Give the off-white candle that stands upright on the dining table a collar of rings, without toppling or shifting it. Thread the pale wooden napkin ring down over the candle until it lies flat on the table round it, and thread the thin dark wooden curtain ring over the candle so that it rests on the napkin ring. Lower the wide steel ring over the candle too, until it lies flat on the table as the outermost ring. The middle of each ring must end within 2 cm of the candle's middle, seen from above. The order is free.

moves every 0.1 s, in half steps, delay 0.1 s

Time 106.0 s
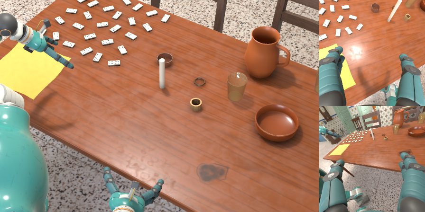C548 R477800452509534594595524482126t500425646i512574647m488574647e462847367 L408810588558577525553488416126t500575645i512426647m488426647e315811569

hold
E490509
E466531
L500500500 E439556
E422571
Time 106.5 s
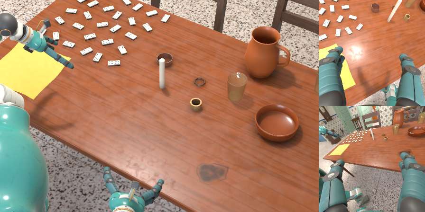C548 R477800452509534594595524482126t500425646i512574647m488574647e462847367 L408810588558577525553488416126t500575645i512426647m488426647e315811569

E427566
E451544
hold
hold
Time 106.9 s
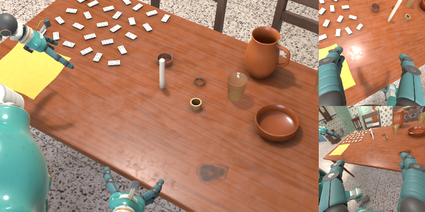C548 R477800452509534594595524482126t500425646i512574647m488574647e462847367 L408810588558577525553488416126t500575645i512426647m488426647e315811569

hold
hold
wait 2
L520502497t500495500i500505500m500505500
L546506494503502500500t500488500i500512500m500512500
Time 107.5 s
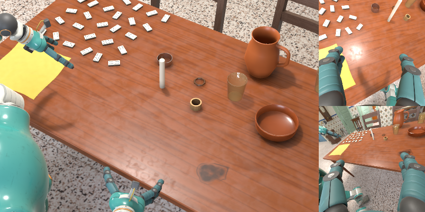C548 R477800452509534594595524482126t500425646i512574647m488574647e462847367 L408810588558577525553488416126t500575645i512426647m488426647e315811569

L574510490503504500500t500488500i500512500m500512500e547472552
L594512486503506500500t500490500i500511500m500511500e569470568
L607514487504506499500t500493500i500511500m500511500e579458567
L611514486504506499500t500494500i500511500m500511500
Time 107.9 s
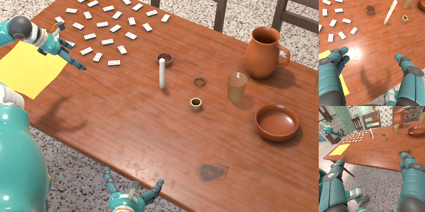C548 R477800452509534593595524482126t500425646i512574647m488574647e462847367 L422812586558577525551490414106t500562646i512439647m488439647e324806580

L612514483504506499500t500495500i500511500m500511500
L613514484504506499500t500494500i500511500m500511500
L611514486504506499500t500493500i500511500m500511500
L611514486504506499500t500492500i500511500m500511500
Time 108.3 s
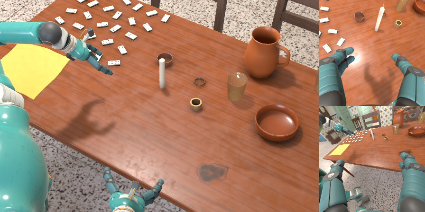C548 R477800452509534593595524482126t500425646i512574647m488574647e462847367 L446815583559576525547493412087t500556646i512452647m488452647e344793592

L611514486503506498500t500491500i500511500m500511500
L613514484503506498500t500491500i500505500m500505500
L613512484504506499500t500491500i500505500m500505500
L613512484504506499500t500492500i500502500m500502500
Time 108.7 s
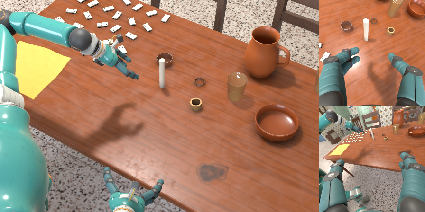C548 R477800452509534593595524482126t500425646i512574647m488574647e462847367 L470819579561576524543495410065t500546646i512464647m488464647e366781597

L611512486504506499500t500499499i500503499m500503499
L611514486504506499500t500491498i500509498m500509498e607464474
L611516486504506499500t500498500i500501500m500501500
L611522486503506498500t500491499i500505500m500505500
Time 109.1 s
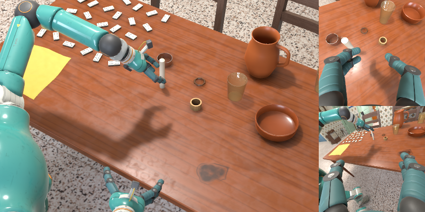C548 R477800453509534593595524482126t500425646i512574647m488574647e462847367 L494821576562575525539498408054t500539645i512468646m488468646e390770593

L602532487505506496500t500499501i500496501m500496501
L588552489506508498500
L563572493504506499500
L540584499504504499500t500501500
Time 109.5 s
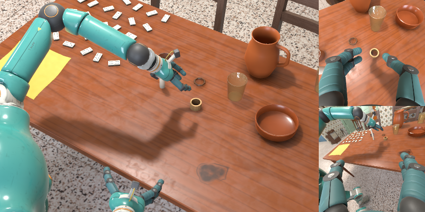C548 R477800452509534593595524482126t500425646i512574647m488574647e462847367 L515829573563574524534501406049t500534646i512468647m488468647e410768584

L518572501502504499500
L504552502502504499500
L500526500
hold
